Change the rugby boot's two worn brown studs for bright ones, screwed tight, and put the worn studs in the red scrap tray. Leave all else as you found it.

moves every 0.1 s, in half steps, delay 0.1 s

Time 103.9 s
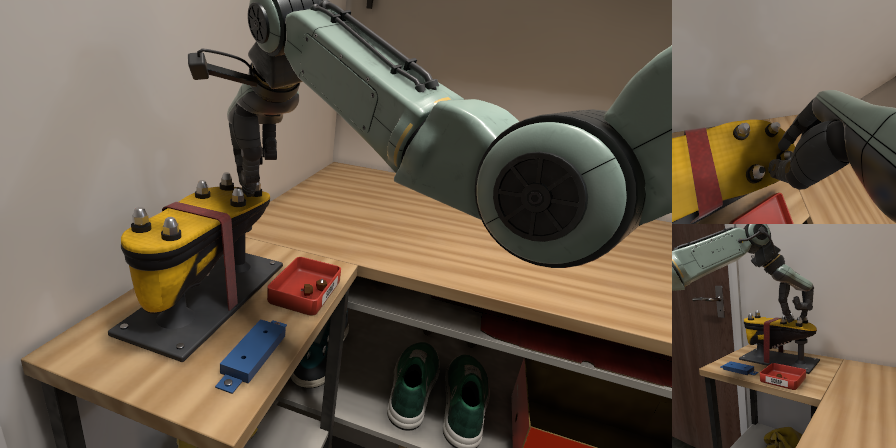C523 R475552404500600501463499593008t522538648i521577650m508553590r487548580e547520317

R527504522
R514504530i500492499
R494498529i500494499
R479498523i500499500
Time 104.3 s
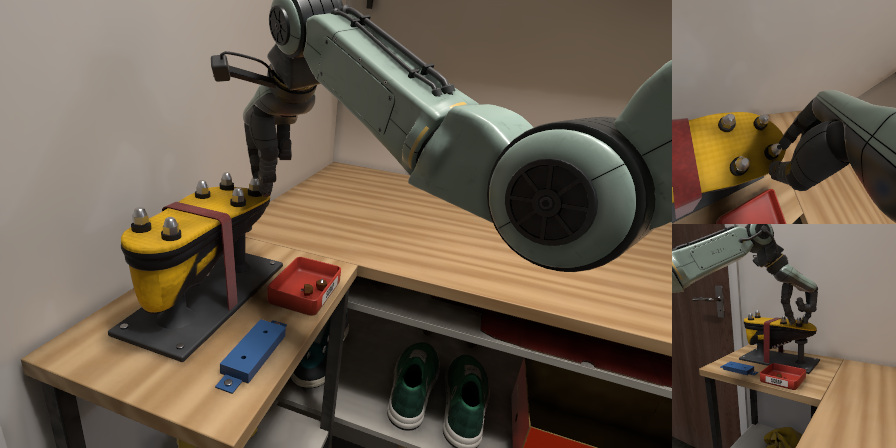C523 R479553407500600500463500593010t520536648i521578650m508552590r487548580e549520319

R469500508i500501500
R467500492
R473502478t505505500
R486502470t507508499
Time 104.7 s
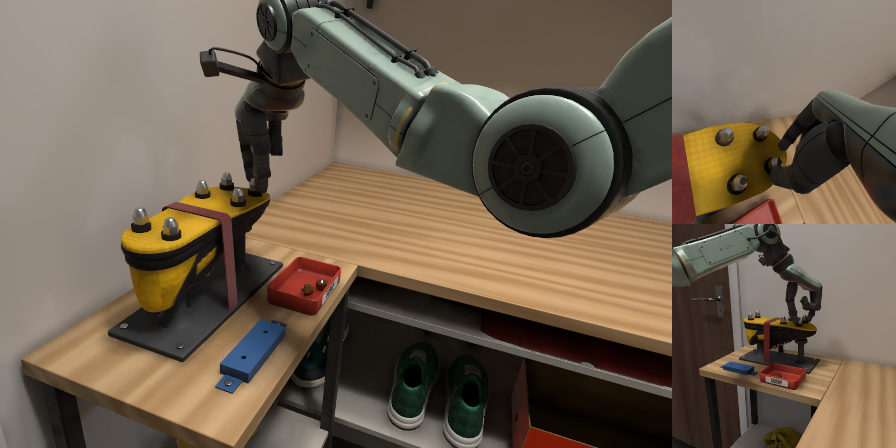C523 R475552410501600500464500593016t514529649i521576650m508552590r487548580e545516322

R506502469t505507499
R523500475t501502500
R531500492t499499500
R534500510t498498500
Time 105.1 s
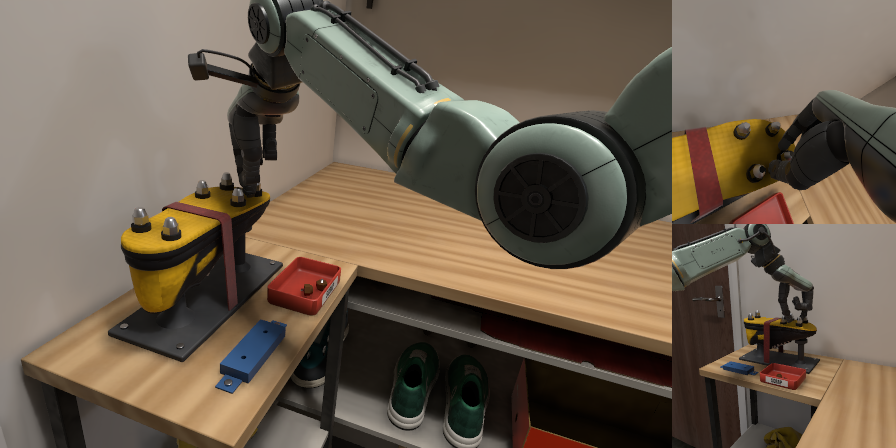C523 R475553404500600501463499593008t521537648i521577650m508553590r487548580e547521317

R530502524
R516502530i499492499
R494498529i500494499
R477500523i500499500
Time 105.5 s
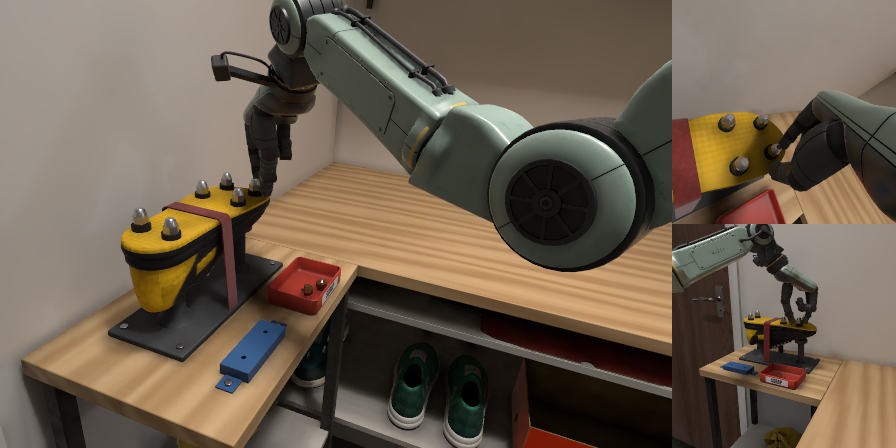C523 R479553408500600500463500593010t520535648i521577650m508552590r487548580e549520319

R467500509i500501500
R467500492
R475502477t506506500
R485502468t507509499
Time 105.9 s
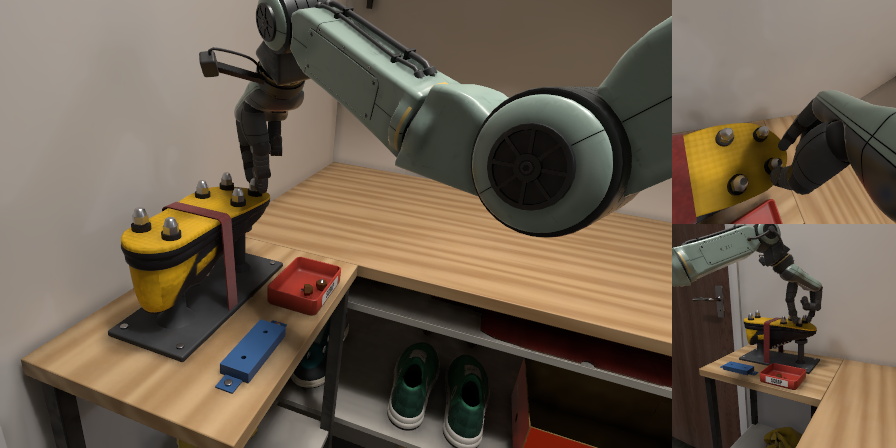C523 R474553410501600500464500593016t514529649i521576650m508552590r487548580e545516322

R506502469t505508499
R523500477t501501500
R531498492t499499500
R533500508t498498500
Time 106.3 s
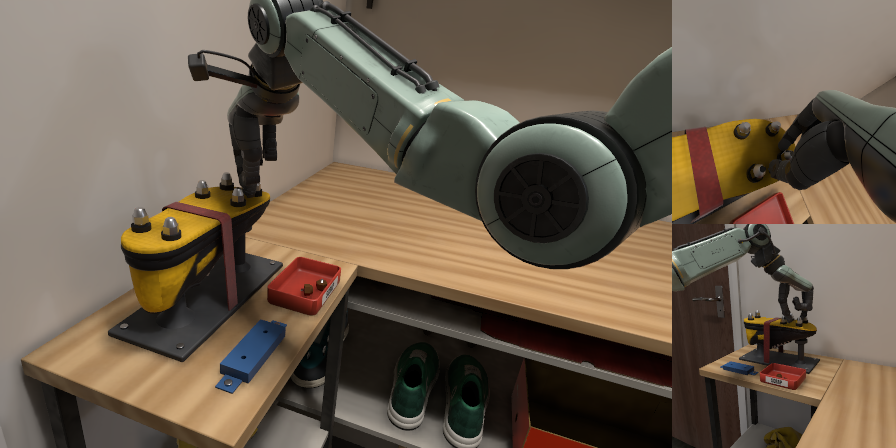C523 R474553404500600501463499593008t521538648i521577650m508553590r487548580e547521317

R530502524
R517502532i499492498
R494498529i500494499
R477498523i500499500
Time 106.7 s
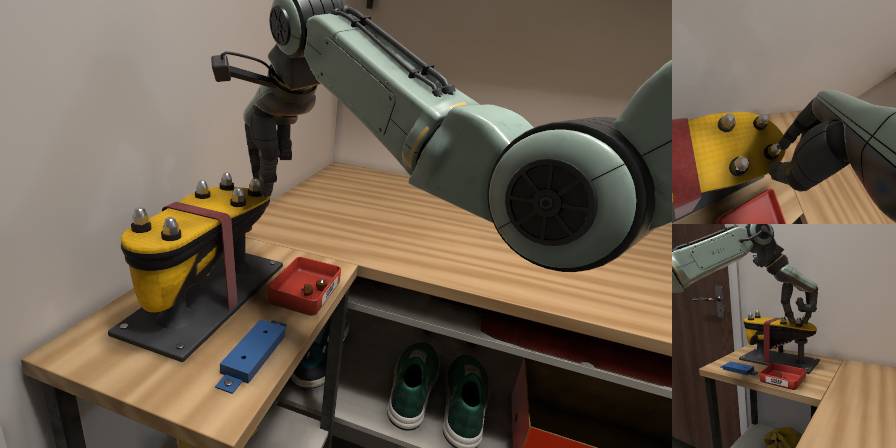C523 R479553407500600500463500593010t520536648i521578650m508552590r487548580e549520320

R467500509
R467500492i500501500
R475502477t506506500i500501500
R485502468t508508500
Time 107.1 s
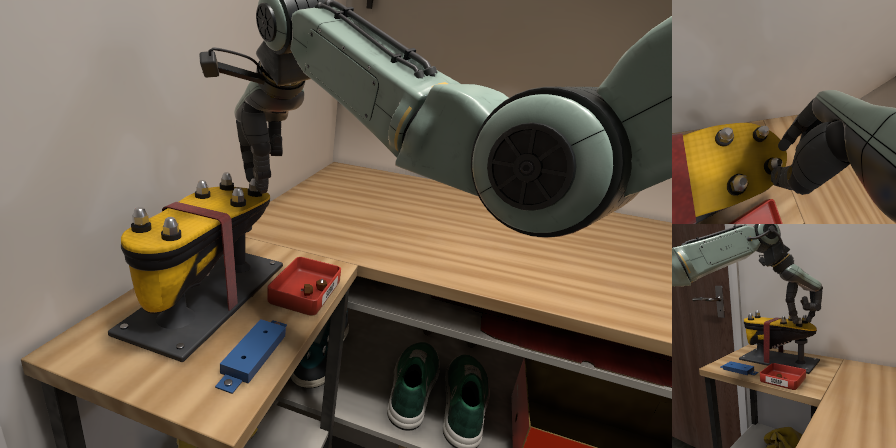C523 R475553411501600500464500593015t514530649i521576650m508552590r487548580e545516322

R504502469t506507499
R523500477t501501500
R533500491t499499500
R533500508t498498500
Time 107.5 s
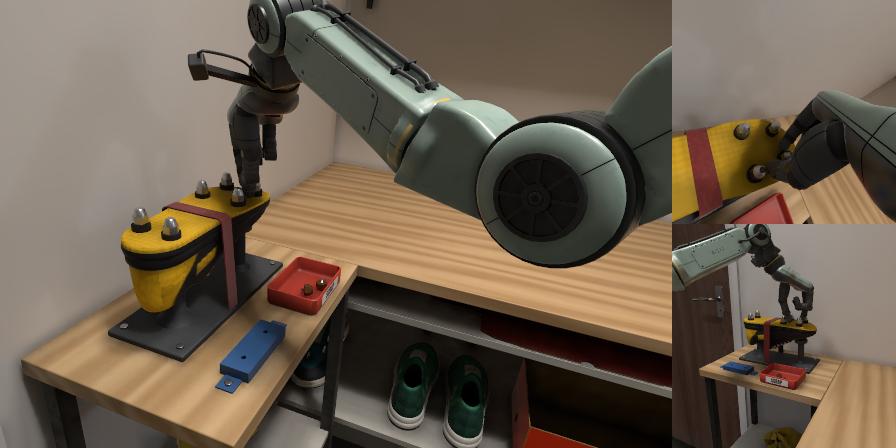C523 R475553404500600501463499593008t522537648i521577650m508553590r487548580e547521317

R527502522
R522502531i499492499
R511498521
Ri500499500
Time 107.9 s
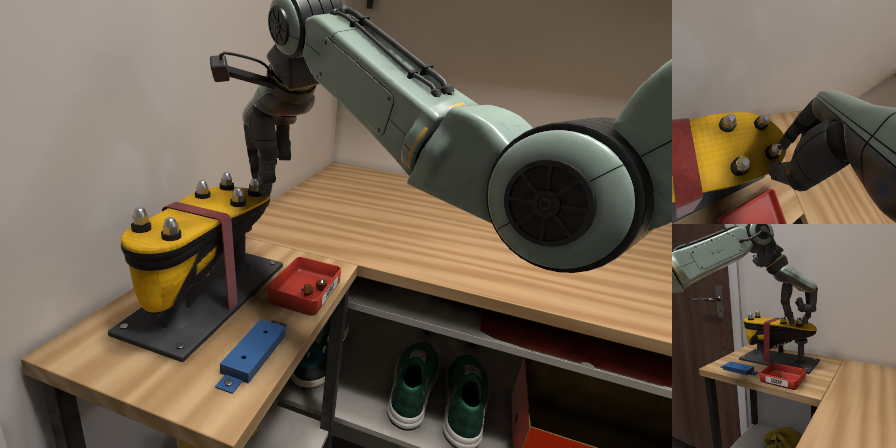C523 R479553408500600500463500593010t520535649i521577650m508552590r487548580e549521319

Ri500501500
R496500499
hold
hold
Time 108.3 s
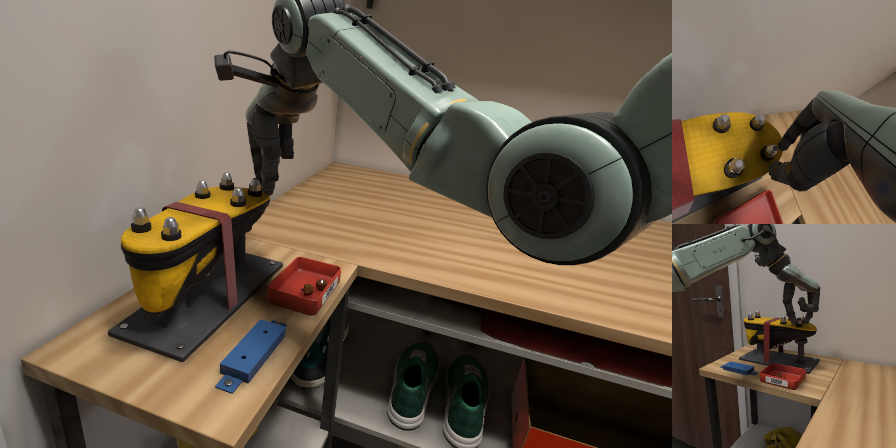C523 R480553409500600500464500593010t520535649i521576650m508552590r487548580e549520320

R487500496500484500500t500499500i500501500
R472502490500468500500
R479502493500454500500
R494500499500444500500
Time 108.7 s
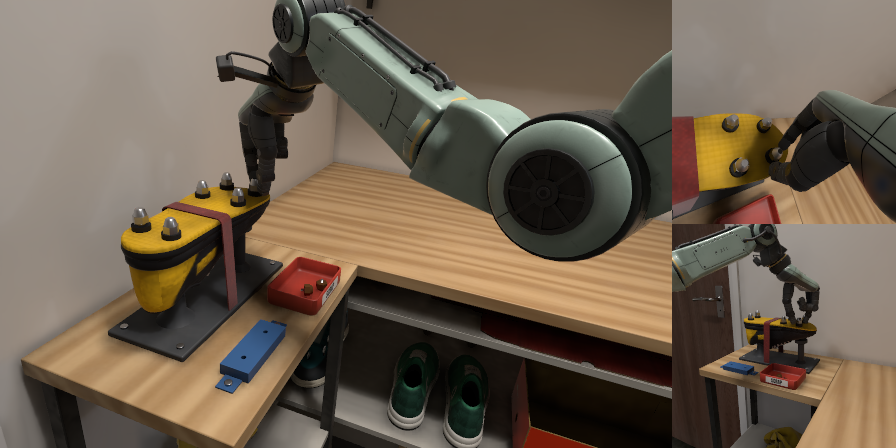C523 R477553408500600500452500588011t520535649i521577650m508553590r487548580e549520320

R502498502498440502500
R504498501498444502500
R502500500500466502500
R500500500
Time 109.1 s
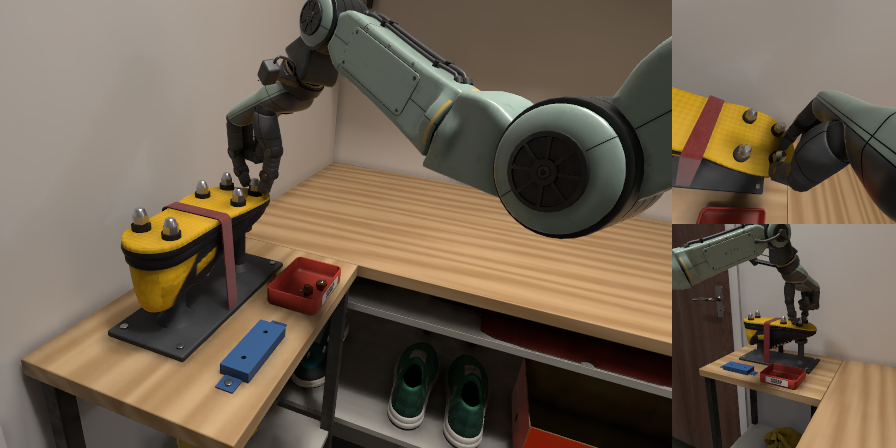C523 R476553407500600500420500560011t520534649i521577650m508552590r487548580e552517326

hold
hold
Rt499503500i500497500
R502500502t499505500i500495500
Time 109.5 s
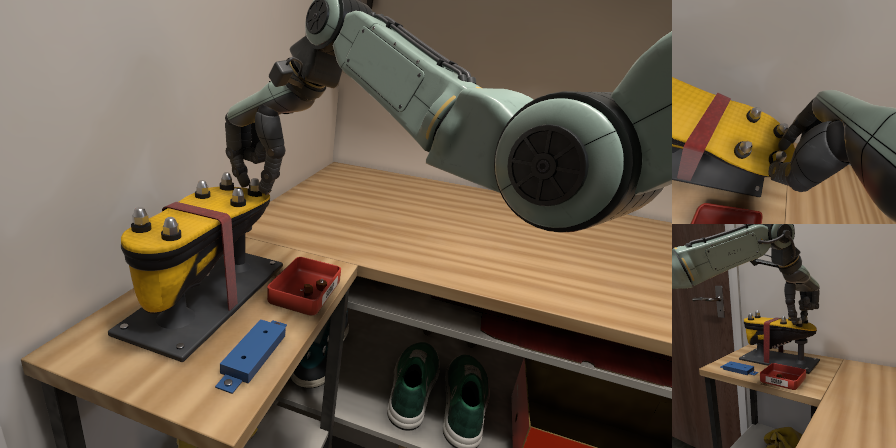C523 R476553407500600500417500556011t520534649i521577650m508552590r487548580e552517327

R502500500500502500500
R500500500500504500500t500504500i500495500
Rt500504500i500499500
R500498500500502500500t501500500i500498500
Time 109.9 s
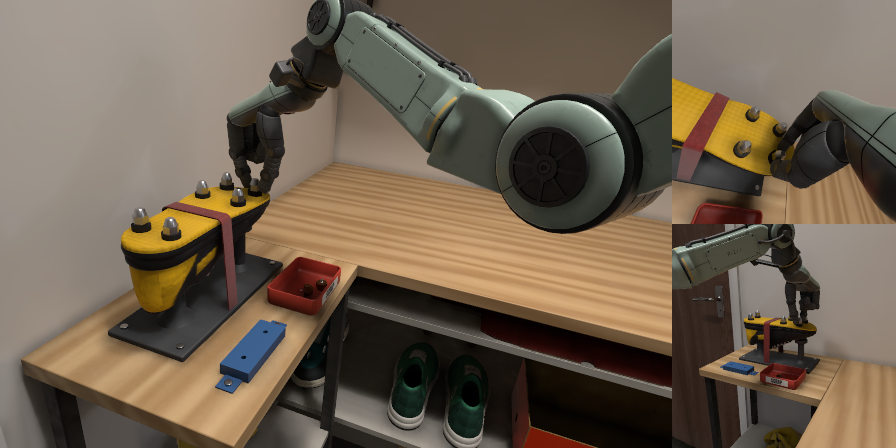C523 R476553408500600500418500557004t519539649i521573651m508552590r487548580e552517326

Rt502516495i503483494m500500498r500500498
R500500500500504500500t504531487i506468485m500499496r500500496
R500502500500514500500t506542479i509458477
R500504498500524500500i508460478m500500496r500500496
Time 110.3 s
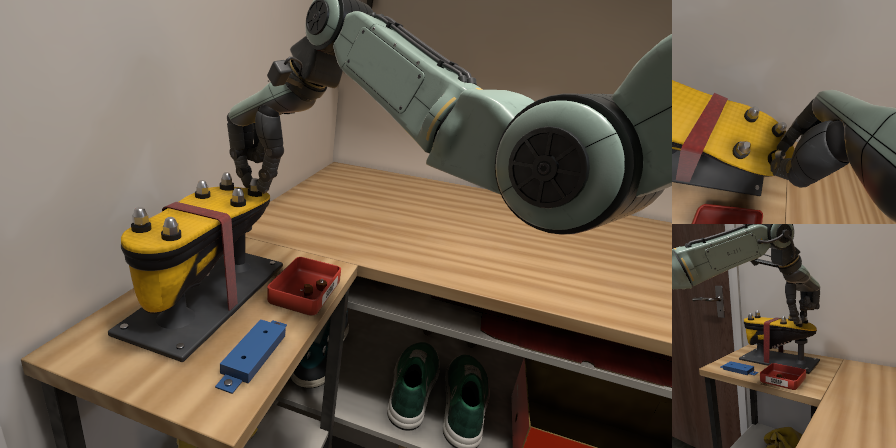C523 R476553408500600500419500559001t519541648i522570650m508552588r487548578e552517326

R500504498500536500500i508460478m500500496r500500497
R500504500500544498500m500500496r500500497
R500504500500542498500m500500496r500501497
R500504502500536500500
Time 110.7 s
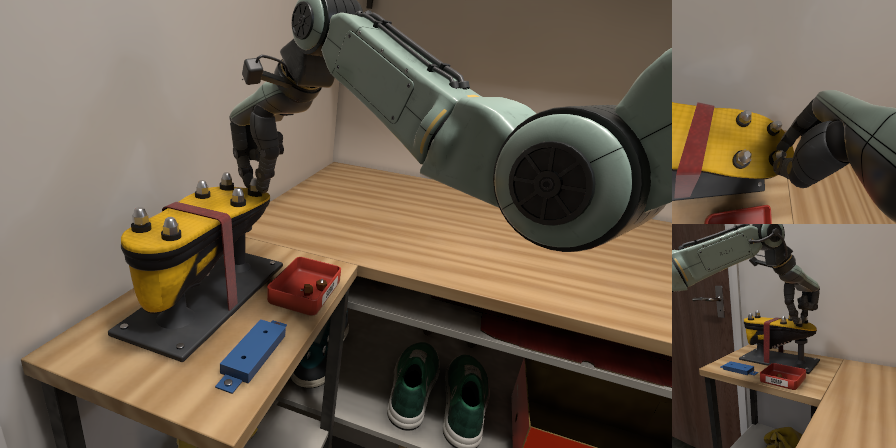C523 R476553407500600500437500578000t515543648i522570650m508552583r487548573e551519322

R502504502500528500500t513540480m500500496r500501497
R502504502500522498500
R502504502500520498500t516540480m500501497r500501497
R504504501500520498500
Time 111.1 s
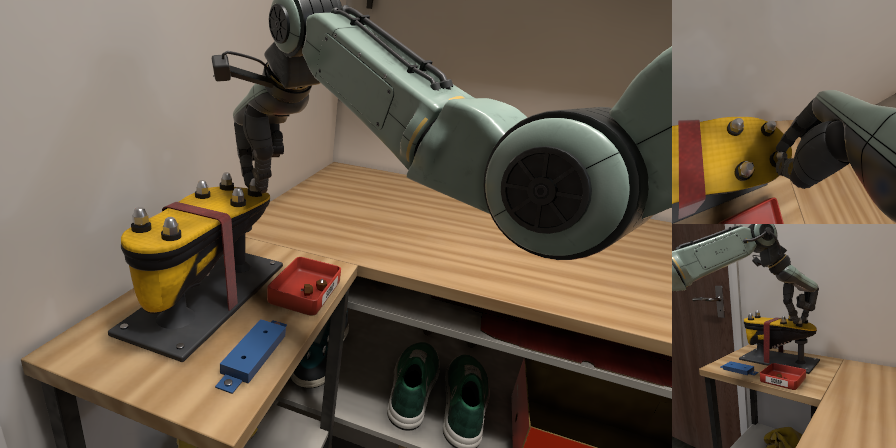C523 R476553407499600500456500590000t512543647i522569650m508552578r486550570e548519320

R504504501500518498500
R504504501500518500500t517540480m500501499r500501499
R504504501500518500500
R504504501500518498500t518540480
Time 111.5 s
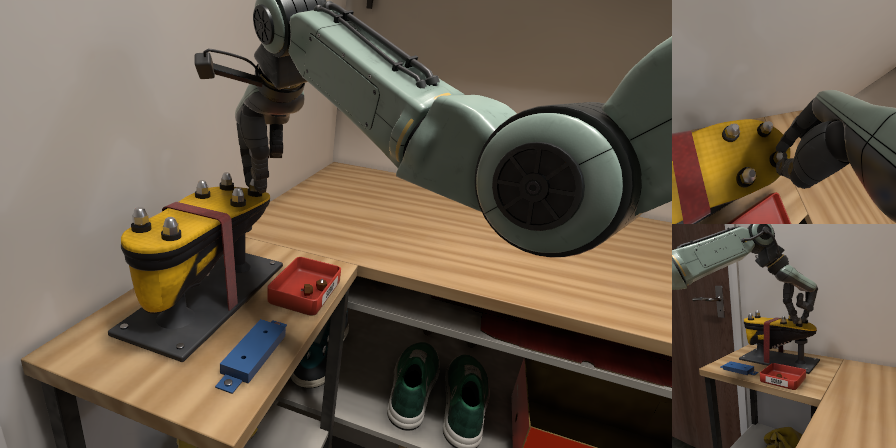C523 R476553407499600500469500595000t512543647i523569650m508553576r486551568e546519320

R504504501500520498500
R504504501500518500500t519541479
R504504501502510500500
Rt520541479
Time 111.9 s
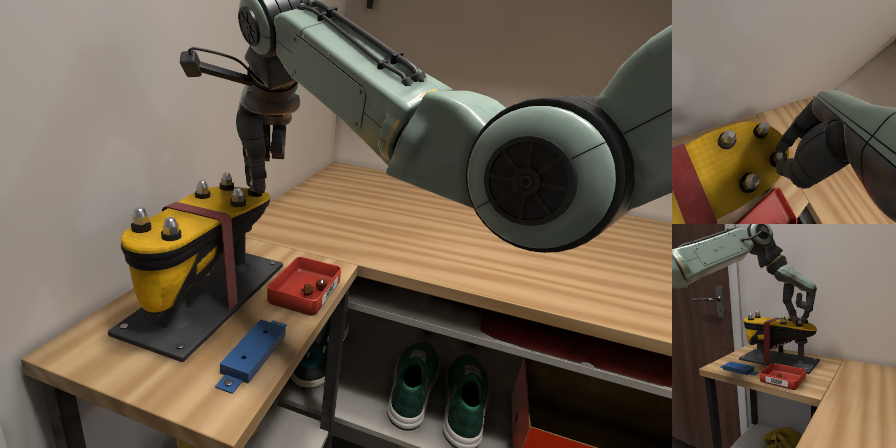C523 R476553407499600500482500598000t512543647i523569650m508554576r486551567e544518319

R504504501500502498500
hold
R500500500500500500500t521541479
hold
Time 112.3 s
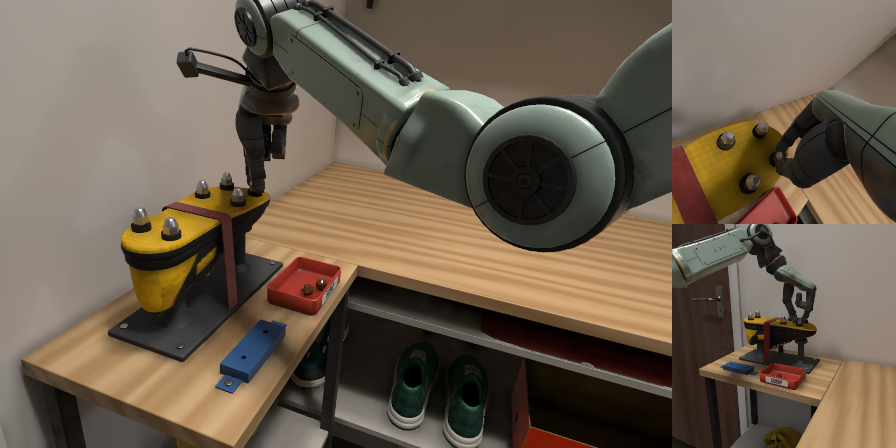C523 R476553407500600500483500599000t513543647i523569650m508554576r486551567e544517319

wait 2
R502502502t519536483i506466483
R504504501500500500500t509516495i502485494
Rt500500499i500501500
R502502502500500500500t500499500
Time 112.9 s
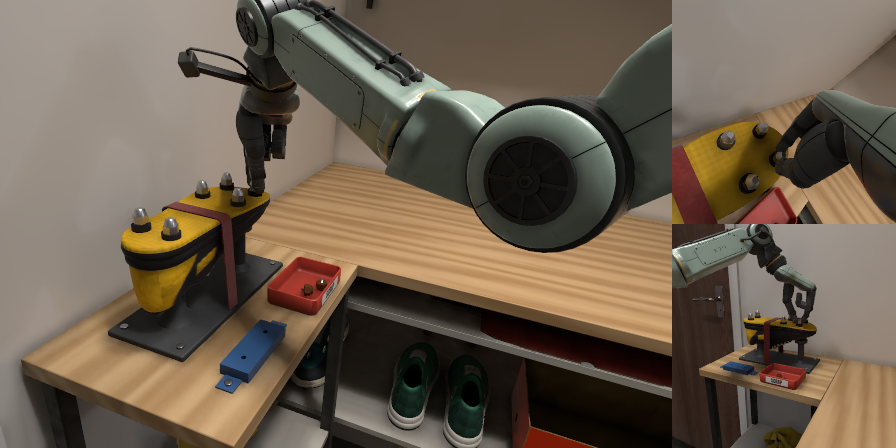C523 R476553408500600500483500598000t513542647i523569650m508554576r486551567e544518319

R502502500500498500500
R502498500t501500500i499500500
R502482500500502500500t501499500i500501500
R500466498500504500500t502494500i499505499m500500502r500499502
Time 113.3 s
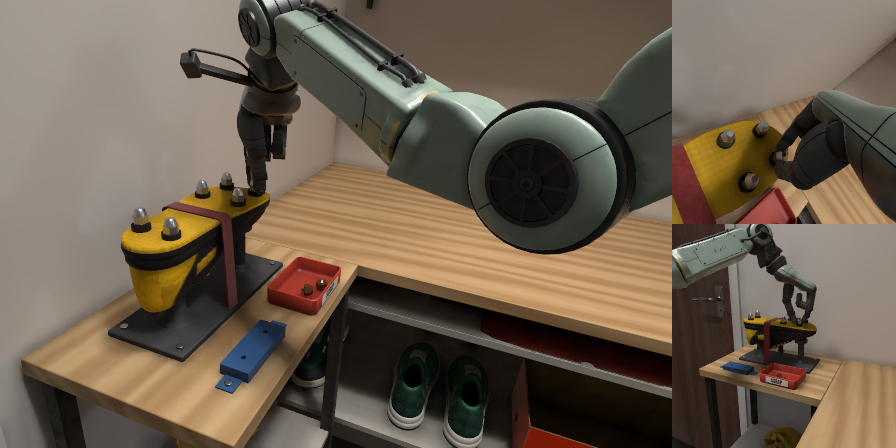C523 R476553408500600500481500598004t512540647i523572650m508554576r486551567e544518319

R489458481504496501500t504493501i499508500m500498505r500499506
R477458467509486505500t504495501i498506500m500500507r500497508
R472470455516472510500t504498501i499502500m500500507r500498508
R469484448522460515500m500500503r500499506
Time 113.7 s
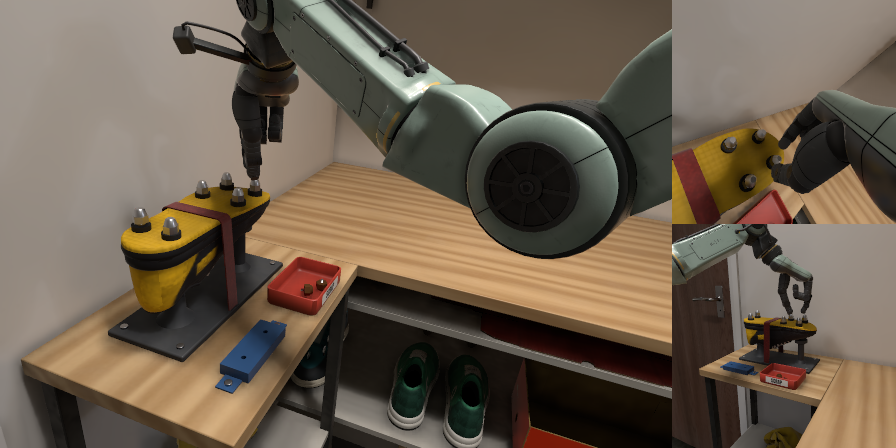C523 R474545404498600504478496597013t516534648i521579650m508553581r487549573e544519317

R468494440525456517500t502500500m500500503
R463496436522456515500m499500503r500500502
R459498435515454508500
R457500437506454499500m500500503
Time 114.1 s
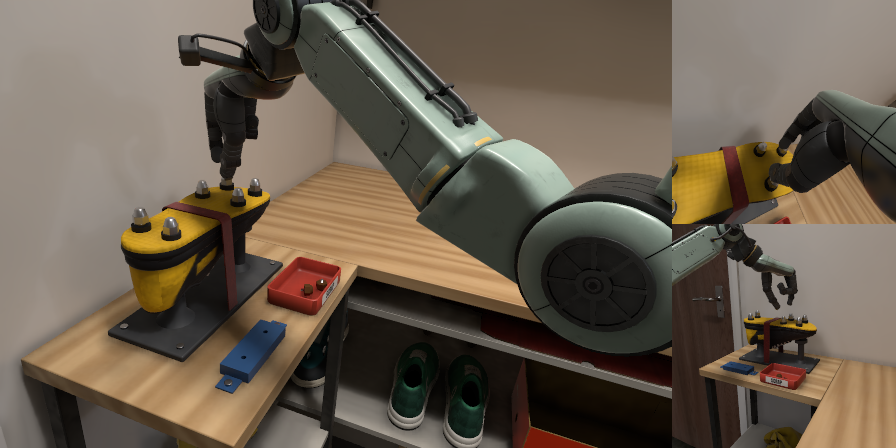C523 R466542392483597518450476583013t519533648i521579650m508553586r487548579e552529306

R453504440494456489500
R454506442487456480500m500500502
R454508448485454476500
R459512451485456476500
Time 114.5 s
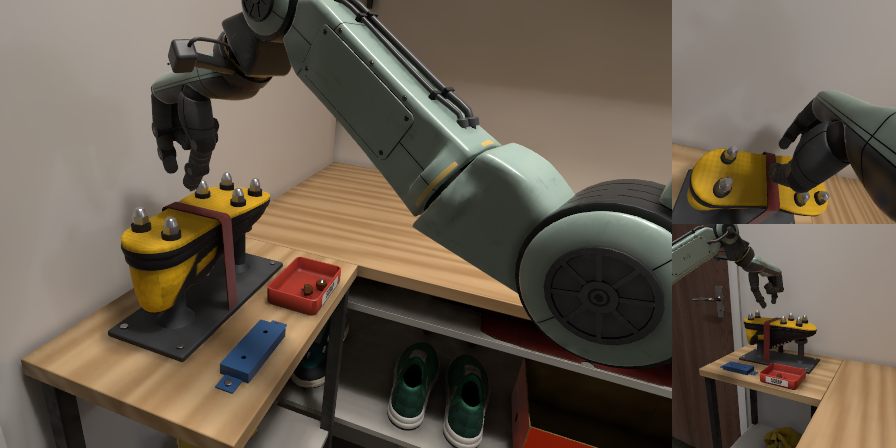C523 R457542380484598513427479565013t519533648i521579650m508553589r487548580e549528306

R464522457487466480500
R471532466492478487500
R485538480495488495500
R497534492
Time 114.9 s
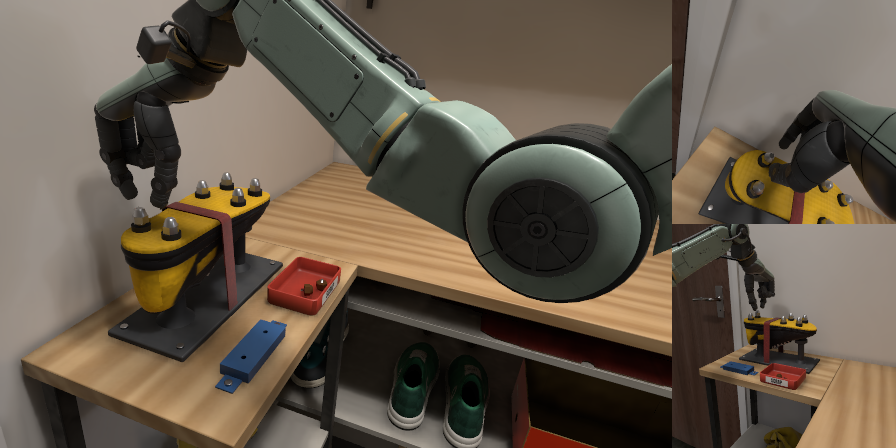C523 R448547368500600501409499540013t519533648i521579650m508553589r487548580e541521310

R502522500
hold
hold
hold
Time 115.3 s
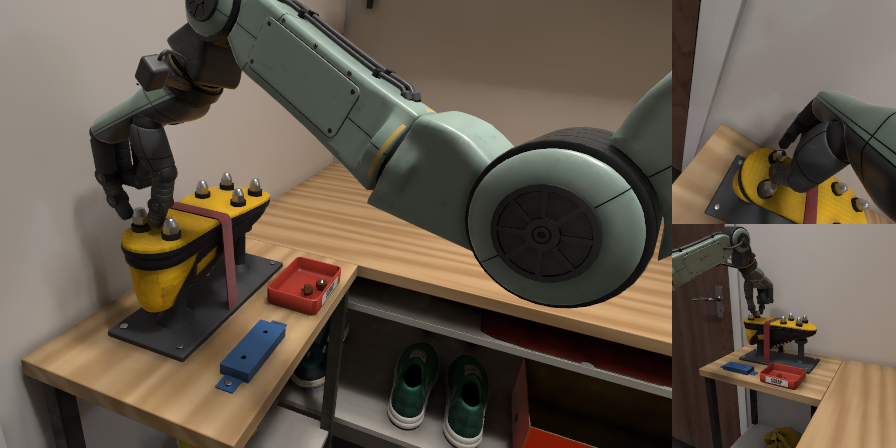C523 R448552367500600500408500539013t519533648i521579650m508553589r487548580e542522309

Rt500503500i500498500
R500500500500502500500t500504500i500497500
Rt500504500i500496500
R500498498500502500500t500504500i500496500
Rt500503500i500496500
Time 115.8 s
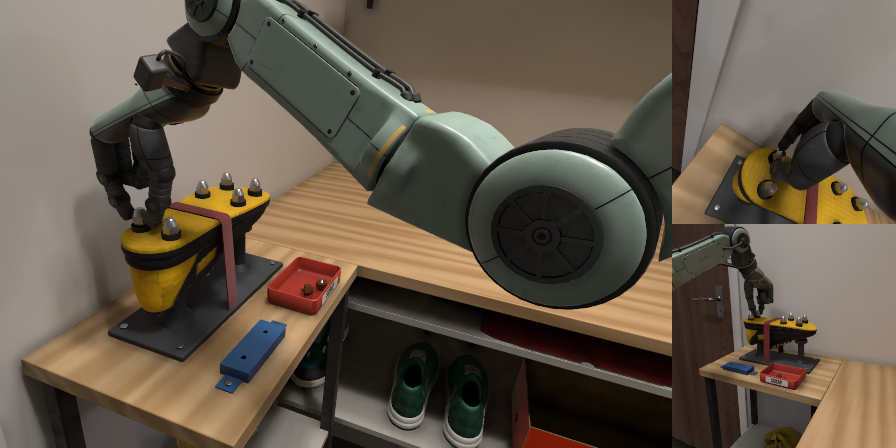C523 R448552367500600500408500540007t519537648i521576650m508553589r487548580e542522309

R500500500500508500500t500503500i500496500
R500502500500532500500t500504500i500496500
R500502500500558500500t500501500i500499500
R500500500500568500500t501506498i501495498m500500498r500500498
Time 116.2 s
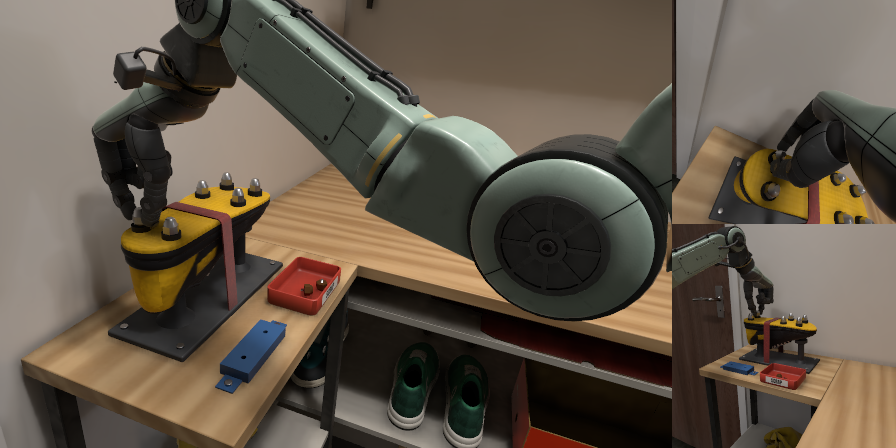C523 R448552367500600499417500555004t519540649i521572650m508553589r487548580e542523307

R500502500502570498500t502511496i502490496m500500496r500500496
R500502500502570498500t502512496i502489496
R500500498500572500500m500500496r500500496
R498500498500574498500m500500496r500500497
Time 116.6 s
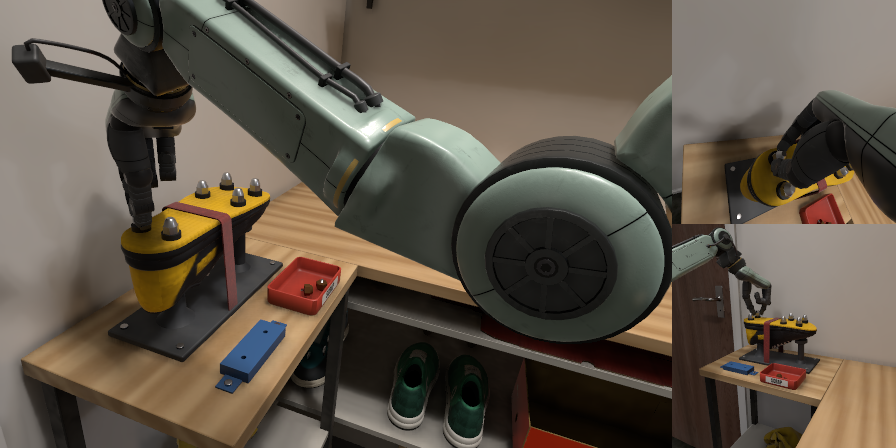C523 R448552367499600499457500590002t519541648i522571649m508553586r487548576e537522302

R498500500502566498500m500500496r500500497
R498498500502536498500m500500496r500501497
R500498500502510498500
Rt503511497m500500497r500501497
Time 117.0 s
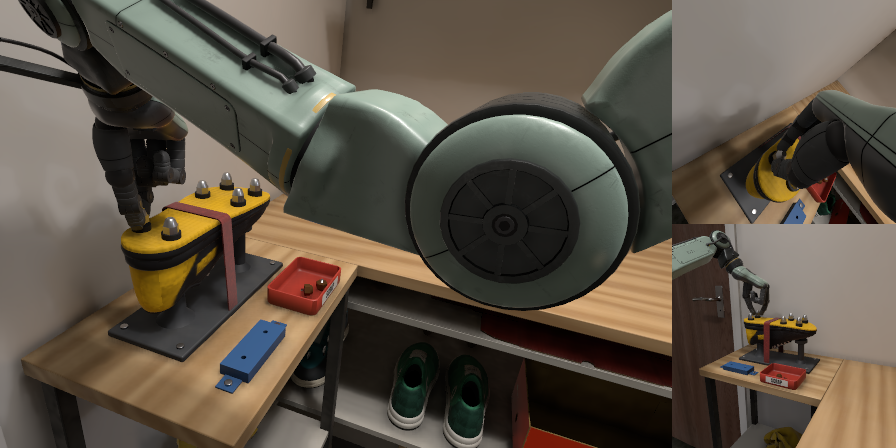C523 R448552367500600500494500600002t518541648i522571649m508553580r487549572e529517300

R500500500500500500500m500500497r500501497
Rt502507498i501493498m500500498r500500499
Rt500502500i500498500m500500501r500500501
R498500500500498500500t499500500i500501500m500500502r500499502
Rt500499500m500500502
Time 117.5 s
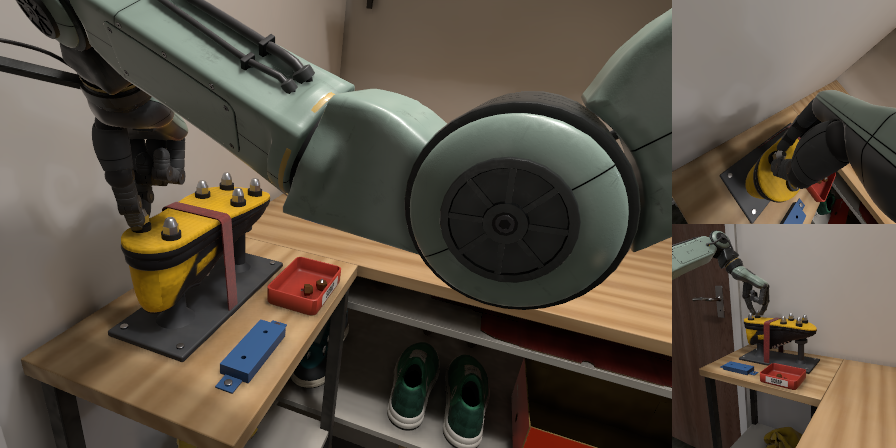C523 R448552367500600500494500600003t519540648i522572650m508553578r487550569e529516300

R496500501i500501500r500500501
R482500498t501499500i500501500
R475500493500502500500
R494498483t501499500m500500501
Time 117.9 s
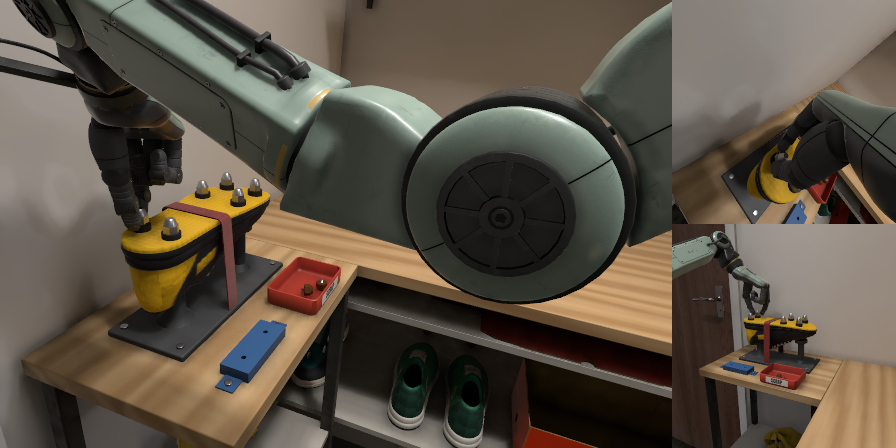C523 R446552367500600500493500600006t518538648i522573650m508553580r487549571e528515300

R515500478t500498500i499502500m500499504r500499504
R530500486t500498500m500498505r500499506
R536500501i499501500m500498504
R537502517i499495499m500500503r500500503
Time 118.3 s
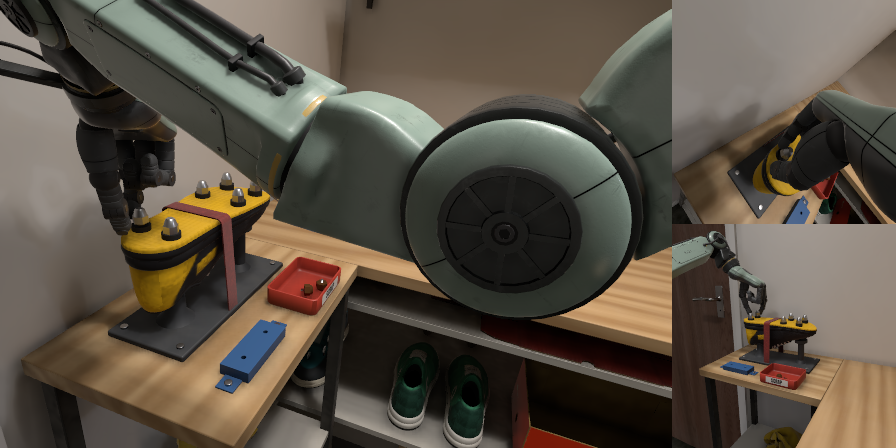C523 R446552364499600500493500600009t519537648i522578651m508552582r487549574e529517298

R522500525i500492498
R500498530i500495499m500501502
R482500529i500499500m500501502r500500501
R470502516i500501500m500500503
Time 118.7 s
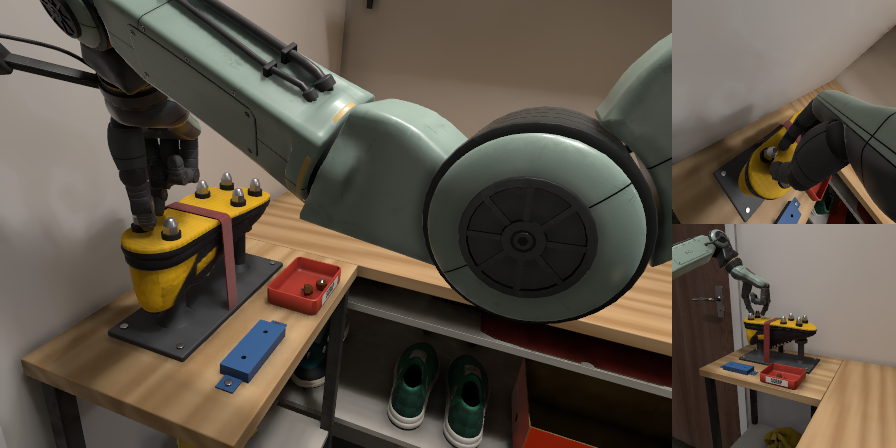C523 R451552369500600500494500600008t519536648i521575649m508552586r487548578e531518301

R465500499t503502500i500501500m500500502r500500501
R470500484t508506500r500500501
R480502474t509508499
R500502470
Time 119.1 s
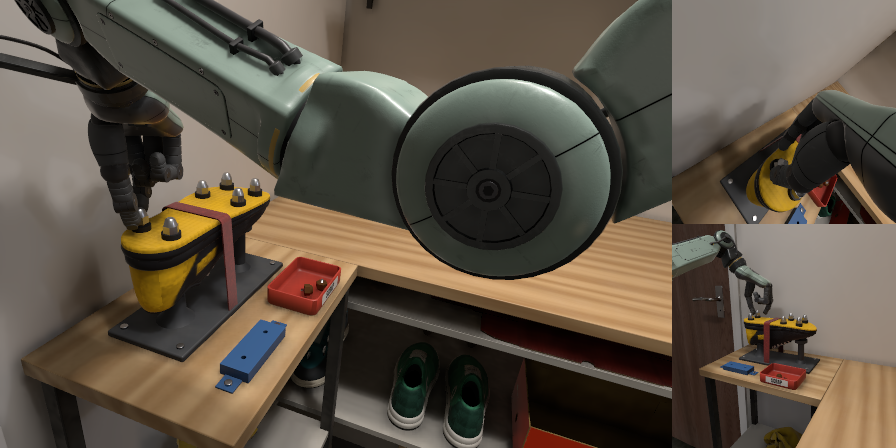C523 R445552369500600500494500600012t518532649i521576650m508552589r487548579e527513302

R518498471t500501500
R532498485t498499500
R535500501
R532502516
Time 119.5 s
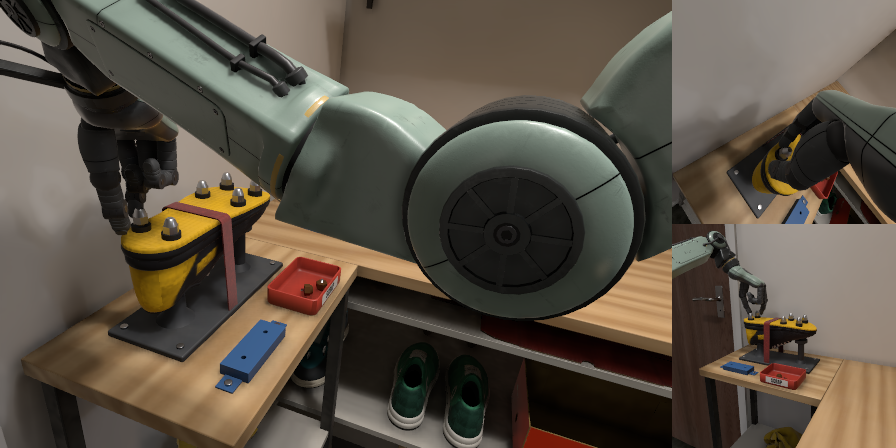C523 R446552364499600500493500600010t521537648i521581651m508552589r487548579e529518298

R518500526i500492499
R498500531
R481500527i499500500m500500501
R472500514i500501500
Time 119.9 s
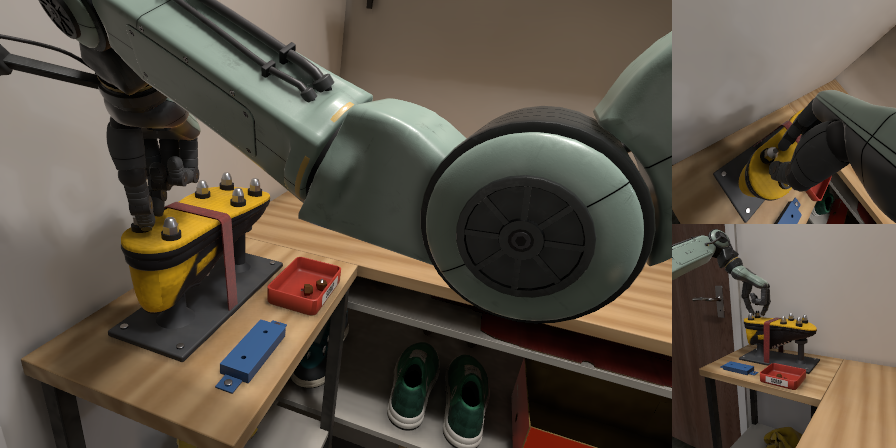C523 R451552369500600500494500600008t520536648i521575650m508552589r487548579e531518301

R468500500i500502500
R470500484i500501500
R480502474t506508499
R500500470t503505500
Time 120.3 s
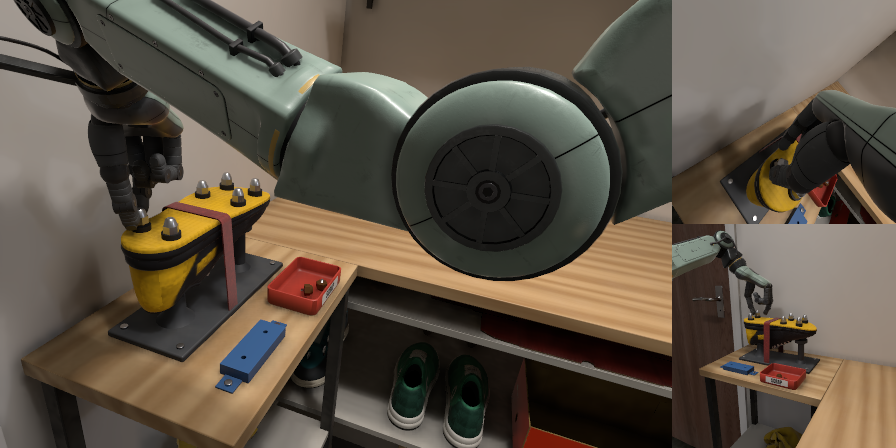C523 R445552368500600500494500600012t518533649i521577650m508552590r487548579e527513301

R519498473t500501500
R532500485t499499500
R535500501
R530502516i499493499
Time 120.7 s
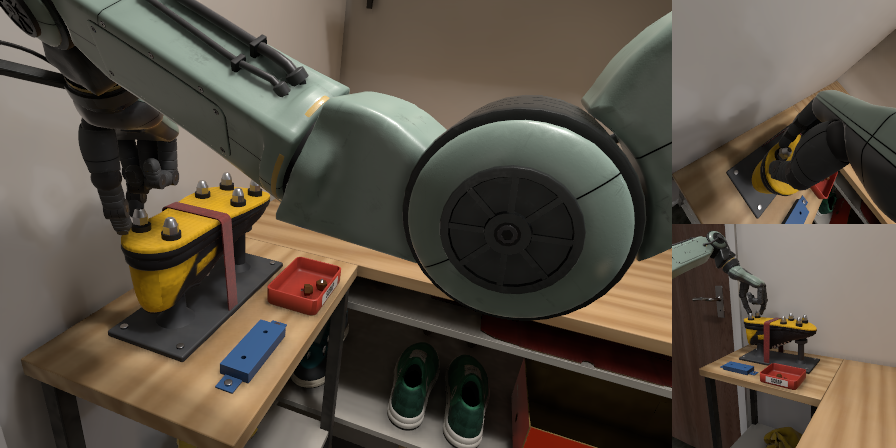C523 R447552364499600501493499600012t520537648i521583651m508552590r487548579e529518298

R518500526i500492499
R498500531
R481502527i500500499
R472500514i500502500
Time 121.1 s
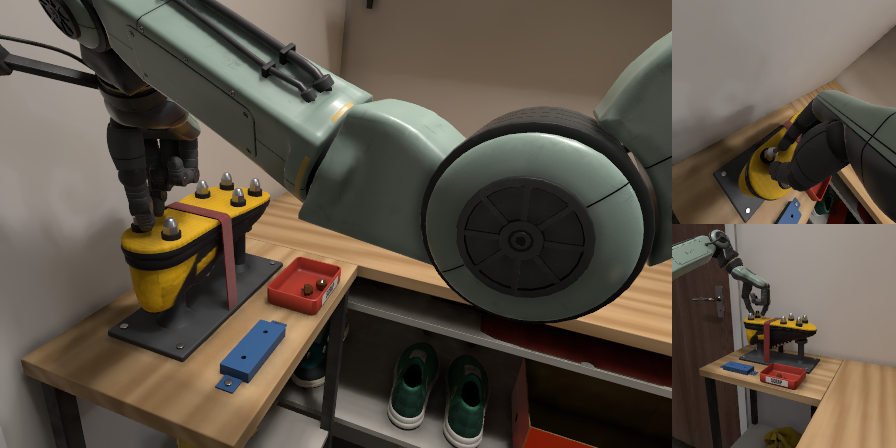C523 R451552369500600500494500600008t520536648i521575650m508552590r487548579e531518301

R468500500
R470500484t505507500
R480500474t506509499
R502500469t503505500
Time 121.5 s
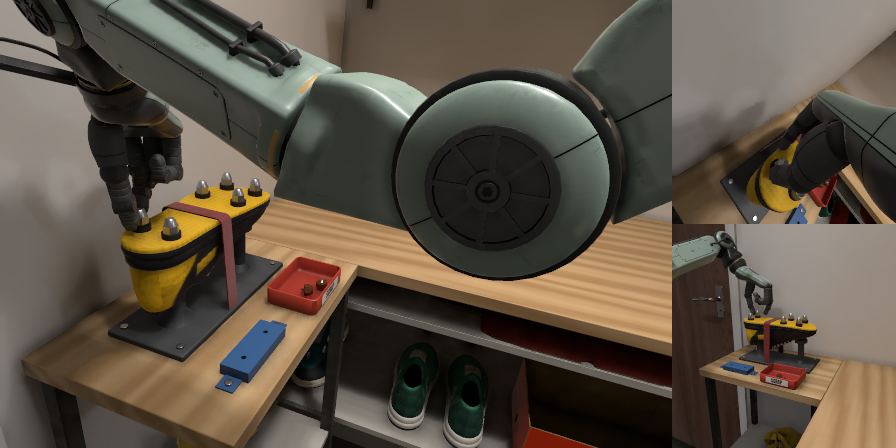C523 R445552368500600500494500600012t518533649i521577650m508552590r487548579e527513301

R518500471t499500500
R530500486
R535500501t499498500
R532502516i500493499
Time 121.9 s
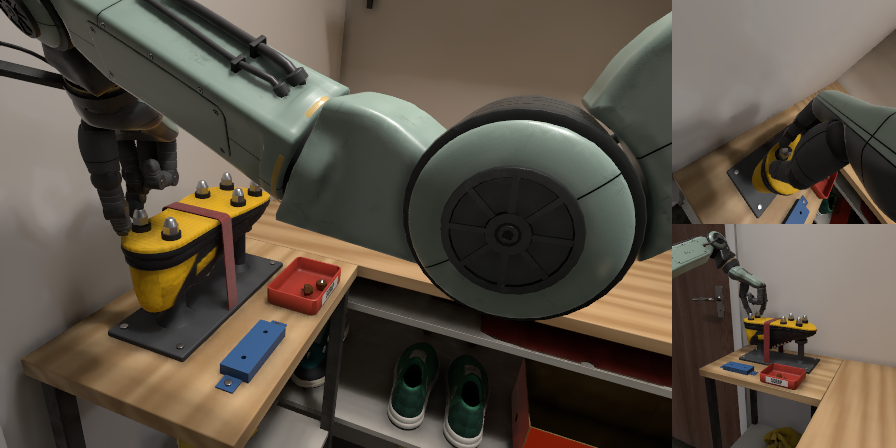C523 R447552364499600501493499600012t520536649i521583651m508552590r487548579e529518298

R521500521i500492499
R508500515
Ri499500500
Ri500501500
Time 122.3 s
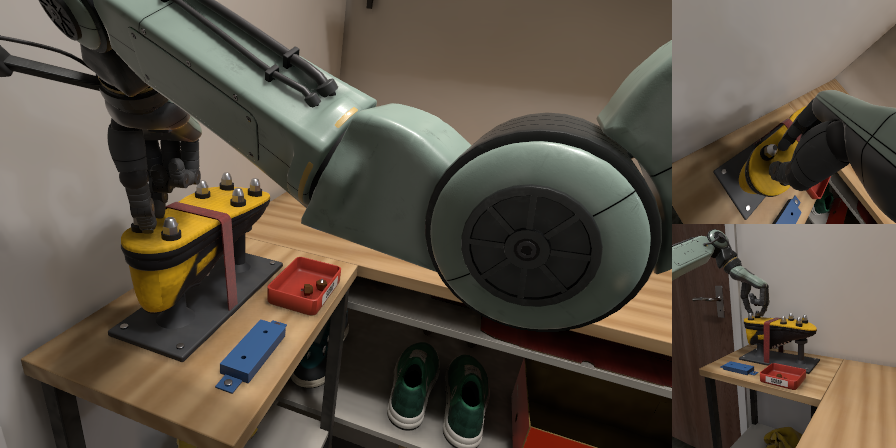C523 R452552367500600500494500600009t520536649i521575650m508552590r487548579e532519300

hold
R499498504i500501500
R492498515
R483500523
